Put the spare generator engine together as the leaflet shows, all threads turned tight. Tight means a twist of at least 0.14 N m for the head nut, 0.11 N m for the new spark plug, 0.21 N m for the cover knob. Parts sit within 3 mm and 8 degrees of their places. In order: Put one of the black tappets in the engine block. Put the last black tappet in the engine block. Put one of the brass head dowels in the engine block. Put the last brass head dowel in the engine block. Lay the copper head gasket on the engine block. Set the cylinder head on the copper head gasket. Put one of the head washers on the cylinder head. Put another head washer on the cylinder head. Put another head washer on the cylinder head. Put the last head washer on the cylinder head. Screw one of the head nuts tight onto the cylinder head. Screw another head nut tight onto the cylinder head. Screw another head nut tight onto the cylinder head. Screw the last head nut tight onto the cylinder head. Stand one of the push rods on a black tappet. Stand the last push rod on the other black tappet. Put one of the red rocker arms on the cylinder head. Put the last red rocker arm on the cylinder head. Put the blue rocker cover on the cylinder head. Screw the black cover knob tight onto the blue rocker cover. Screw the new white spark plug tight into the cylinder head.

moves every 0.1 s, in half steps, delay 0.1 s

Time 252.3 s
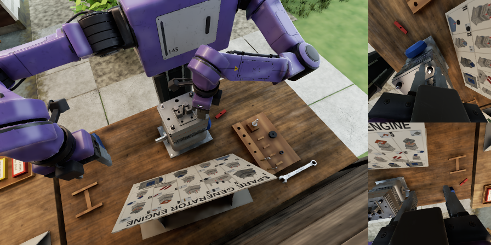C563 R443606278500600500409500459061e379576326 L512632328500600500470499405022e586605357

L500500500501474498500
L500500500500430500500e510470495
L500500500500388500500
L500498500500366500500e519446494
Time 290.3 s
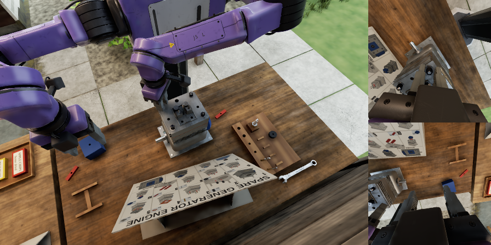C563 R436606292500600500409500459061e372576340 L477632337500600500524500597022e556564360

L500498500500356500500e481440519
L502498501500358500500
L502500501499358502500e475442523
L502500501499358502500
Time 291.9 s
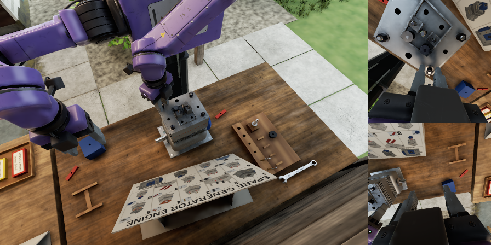C563 R436606292500600500409500459061e372576340 L477632337500600500440500420022e543538371

L500500500500502500478
hold
hold
hold
L500500500500524500500
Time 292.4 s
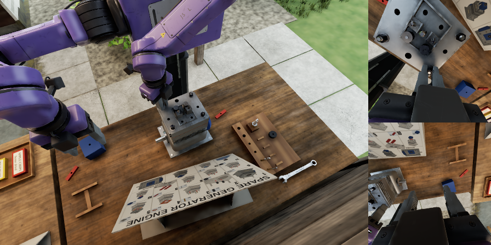C563 R436606292500600500409500459061e372576340 L477632337500600500439500421012e543538371

L500500500500568500500e525526483
L500500500500610500500
L500500500500634500500e543558466
L500500500500642500500
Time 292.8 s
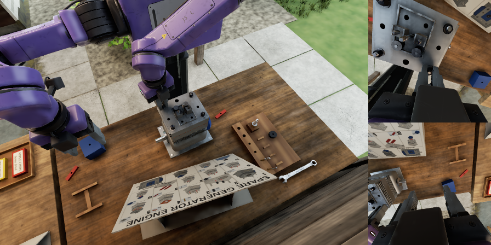C563 R436606292500600500409500459061e372576340 L477632337500600500413500451012e546542369

L500500500500644500500e540566469
L502500501500644500500
L502500501500644500500e532568475
L502500501500642500500
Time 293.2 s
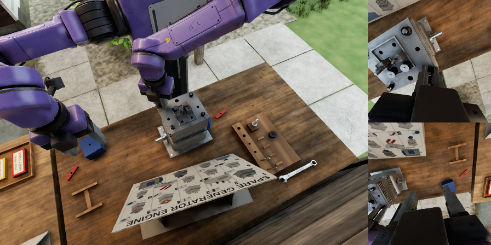C563 R436606292500600500409500459061e372576340 L477632337500600499405500533012e552552364

L502500501500642500500e522568480
L502500501500642500500
L502500501500644500500e515568486
L502500501500644500500
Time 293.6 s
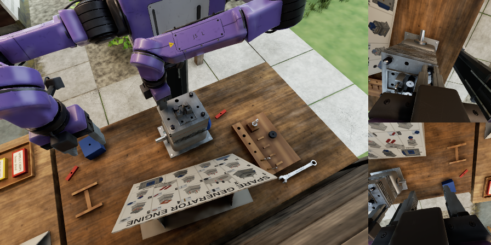C563 R436606292500600500409500459061e372576340 L477632337500600500461500592012e556563361

L502500501500644500500e510568491
L502500501500642500500e503564492
L503500499500642500500e500568494
L503500499498642499500
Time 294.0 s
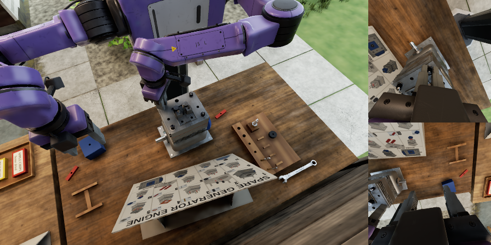C563 R436606292500600500409500459061e372576340 L477632337500600500542500591012e558574359

L503500499498644499500e496566499
L503500499498644499500
L503500499500642500500e495562502
L501500498500642500500e488562504
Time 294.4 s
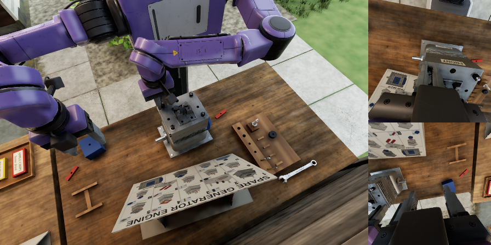C563 R436606292500600500409500459061e372576340 L477632337500600500596500529012e558585359

L501500498500642500500
L501500498499644502500e489560509
L501500498499644502500
L501500498500644500500e489538507
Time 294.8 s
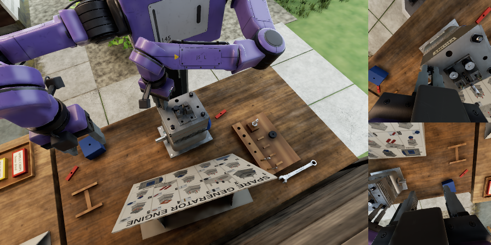C563 R436606292500600500409500459061e372576340 L477632337500600500586500449012e556594359

L501500498500642500500e494520504
L501500498499642502500e497508501
L501500498499644502500
L500500500500644500500
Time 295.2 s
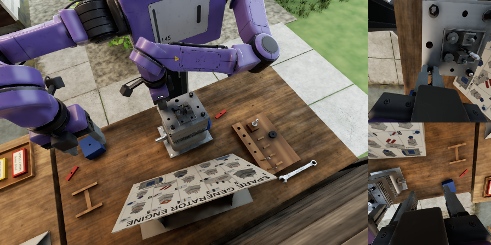C563 R436606292500600500409500459061e372576340 L477632337500600500520500402012e554599360

L500500500500644500500
L500500500500618500500e481542512
L500500500500574500500
hold
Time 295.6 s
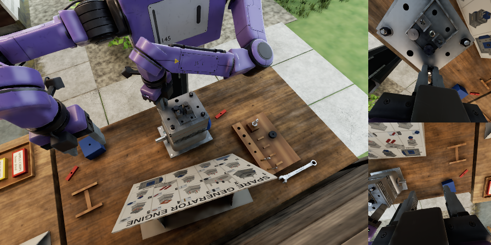C563 R436606292500600500409500459061e372576340 L477632337500600500445500416012e552605362

hold
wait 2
L500500500500500500510
hold
hold
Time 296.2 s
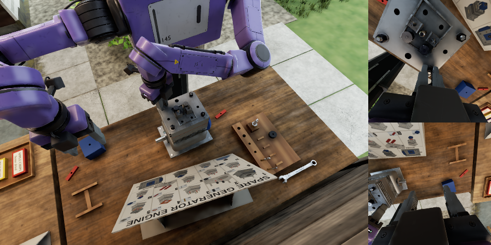C563 R436606292500600500409500459061e372576340 L477632337500600500439500421012e551606362

hold
hold
hold
L499498502500474500500
L499498502500430500500
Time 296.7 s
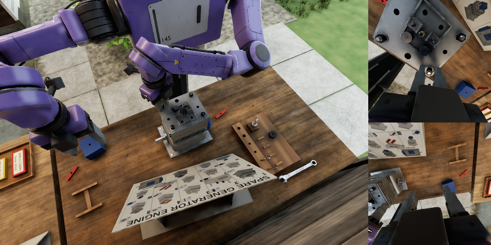C563 R436606292500600500409500459061e372576340 L477632337500600500439500421022e551607362

L502500501500388500500e521458488
L503500499499366502500
L500500500499360502500e523446489
L500498500499358502500e518442489
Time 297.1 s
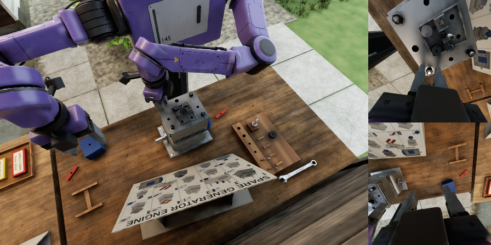C563 R436606292500600500409500459061e372576340 L477632337500600500486500401022e554601361

L500500500500356500500
L500500500500356500500e513442494
L500500500500356500500
L500498500500358500500e511442498
